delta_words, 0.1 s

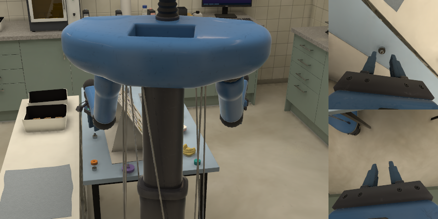R 371 959 1924, 0 100 0, -25 0 97, 33. L -359 1003 1934, 0 100 0, -66 0 75, 39. Base. Camera 1065, 0 42 91, 100 0 0

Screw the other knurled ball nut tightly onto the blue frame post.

R right 0 L down 5 near 2 cw 1 B500500500
